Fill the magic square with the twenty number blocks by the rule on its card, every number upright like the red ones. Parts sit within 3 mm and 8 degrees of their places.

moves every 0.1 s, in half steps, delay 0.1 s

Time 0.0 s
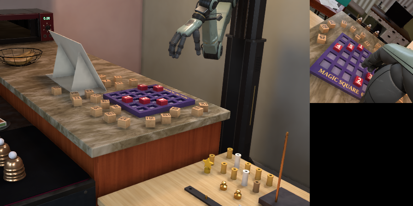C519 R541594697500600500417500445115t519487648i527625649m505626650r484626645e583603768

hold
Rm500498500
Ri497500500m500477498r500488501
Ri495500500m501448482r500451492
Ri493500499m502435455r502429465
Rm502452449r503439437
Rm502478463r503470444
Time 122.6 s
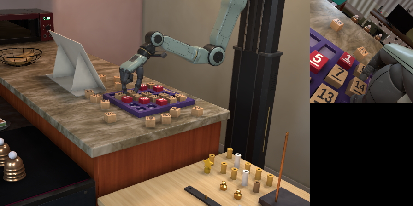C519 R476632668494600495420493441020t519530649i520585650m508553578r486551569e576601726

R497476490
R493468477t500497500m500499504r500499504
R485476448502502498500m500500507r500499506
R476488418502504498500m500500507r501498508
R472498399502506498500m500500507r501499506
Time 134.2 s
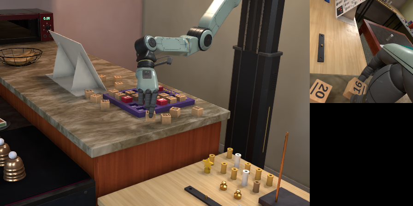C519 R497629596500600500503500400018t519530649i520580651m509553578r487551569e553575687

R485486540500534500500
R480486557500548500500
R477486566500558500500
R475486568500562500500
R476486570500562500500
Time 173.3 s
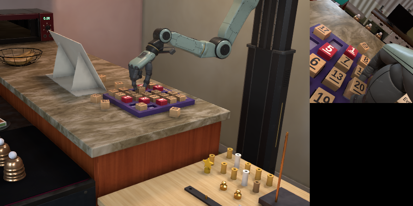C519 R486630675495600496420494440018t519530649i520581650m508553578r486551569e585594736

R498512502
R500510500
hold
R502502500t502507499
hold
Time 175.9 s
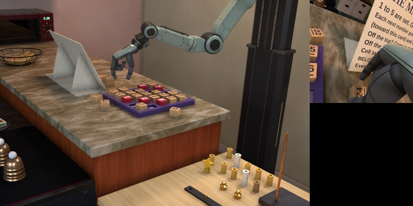C519 R460627709497600495400497502026t519524649i520588650m508552589r487548579e575589740

R423508598498556500500
R425508595498554500500
R433506584498550500500
R442504575498544500500
R452506561500536502500
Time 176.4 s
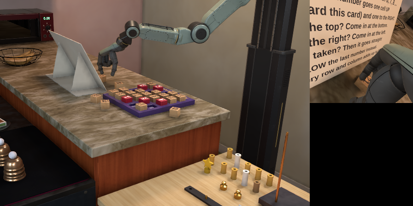C519 R441630734496600493413500550026t519524649i520588650m508552589r487549580e558576743

R464508545500528502500
R480508527500516500500
hold
R500500500502502502500
hold
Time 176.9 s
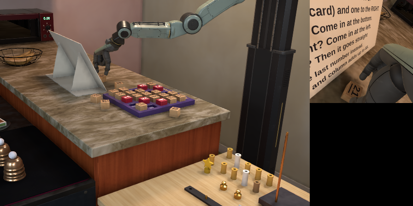C519 R434631742495600493423500564026t519524649i520588650m508552589r487549580e548565744

R500500498500500500500
hold
hold
R500518500t500505500i500496500
R500532500t500506500i500494500
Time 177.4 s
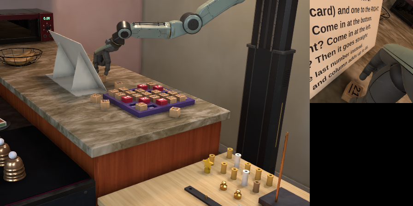C519 R434633742495600493423500564026t519525649i520587650m508552589r487549580e547564744

R500526500t500506500
R498510500t500505500i500494500
R500504500t500501500i500494500
Rt500503499i500496499
Rt501507498i501493498m500500497r500500497
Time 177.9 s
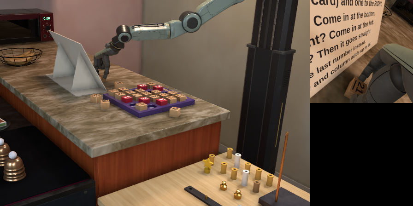C519 R433636742494600493423500564018t519530649i520582651m508552589r487549580e546563743

Rm501500496r500500496
R500494498t501508499i501493499
R500486500m500500496r500500497
R500472500m500500496r500500497
R500464500
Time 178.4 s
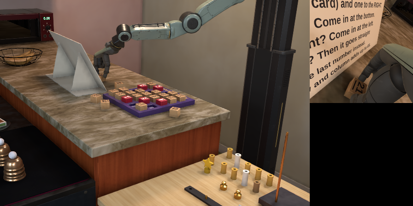C519 R434633742495600493423500564017t520531649i520582650m508552584r487549574e547564744

R500472500m500500496r500500497
Ri501492498m500500496r500501497
hold
Rt500507498m500501498r500501498
R502498498500498500500
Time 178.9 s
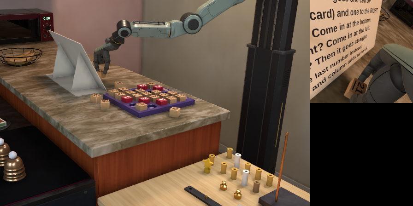C519 R434630742495600493423500564017t520530649i520581650m508553578r487550571e547565744

R507494493500490500500r500501499
R514490486500480500500
R527490478500466500500
R536490467500452500500
R543490460500444500500
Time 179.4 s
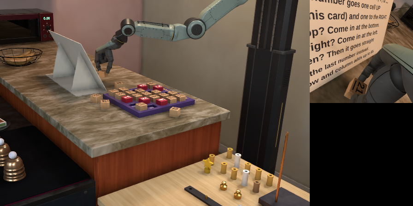C519 R438628738496600493412500548018t519530649i520581650m508553578r487551570e553571745

R544488457500438500500
R546490455498436500500
R546490455498436498500
R548490455500436498500
R548488455500434498500
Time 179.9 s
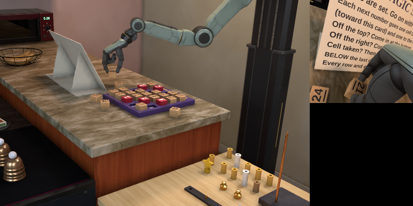C519 R452624725501600493401500485018t519530649i520581650m508553578r487551569e565583749

R548492453498434498500
R546492453498436498500
R546494455498436498500
R546494453498434498500
R546494453500436498500
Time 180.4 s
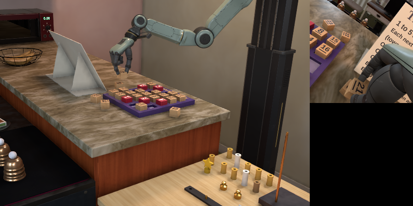C519 R464622714504600494424500435018t519530649i520581650m508553578r487551569e565583750

R548494453500436498500
R548494453500434498500
R548494453500434498500
R548494453500436498500
R548496453500436498500
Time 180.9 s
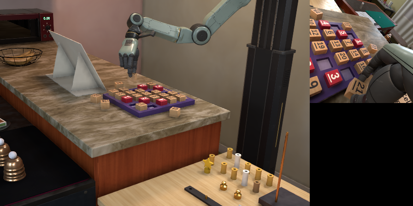C519 R478621700506600499481500402018t519530649i520581650m508553578r487551569e559578745

R548498453500436498500
R548500453500436498500
R550504453499436496500
R548508453500436498500
R541516460500444498500
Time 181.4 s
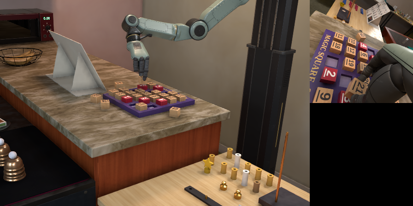C519 R491622688506600503540500409018t519530649i520581650m508553578r487551569e553570735

R534524467500456498500
R522530481500474500500
R511534492500488500500
R504524499
R500508500
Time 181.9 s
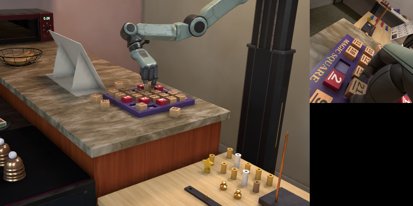C519 R497629683506600504560500420018t519530649i520581650m508553578r487551569e551565730

hold
R500500500
Rt502508499i501493499
R500500500
R500500500500502500500
R500504500
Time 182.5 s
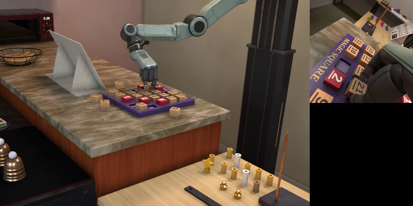C519 R496630683506600504560500420017t520531649i520582650m508553578r487551569e552566730

R502508500
R500506500
R500504500
R500502500
hold
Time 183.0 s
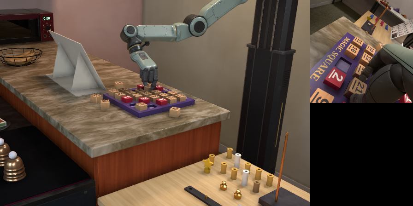C519 R496631683506600504559500420017t520531649i520582651m508553578r487551569e551566730

hold
R500500500t500506499i501493499
R500502500t500502499i500497499
Rt500499500i500501500
R500500498
Ri500501500
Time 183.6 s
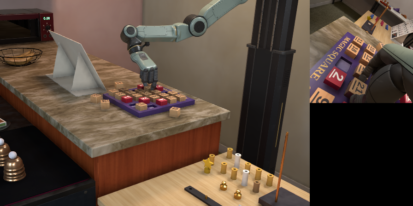C519 R496631683506600504559500420020t520529649i520583651m508553578r487551569e551565730

Rt500499500i500501500
Rt500498500i499502500
Rt500497500i499503500
Rt501499500i500502500
Rt500499500
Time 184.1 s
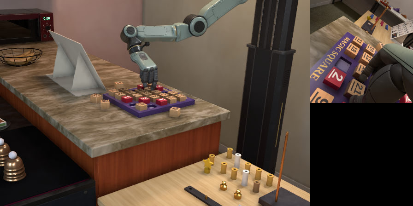C519 R496631683506600504559500420022t520528649i520585650m508553578r487551569e551565730

R500498500t500498500i500502500
R498488500500504500500t500495500i500505500m500499504r500499503
R492478497500508500500t500496500i500503500m500500507r500499506
R475476493496518503500t500498500m500499508r500498507
R458476488495532505500i500499500m500500507r500499506
R445478485493542505500r500499504
